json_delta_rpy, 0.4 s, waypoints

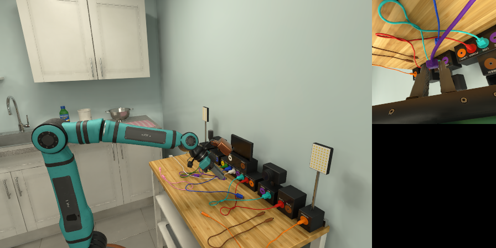R 608 -332 983, 46 -53 -72, 75 66 -1, 18. Camera -49 -910 1482, 60 76 -27, 78 -62 -3

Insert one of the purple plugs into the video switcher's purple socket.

{"arm": {"position": {"x": 101.7, "y": 52.2, "z": -31.1}, "rotation": {"roll": -3.6, "pitch": -3.6, "yaw": 27.5}, "grip": 0.08}}
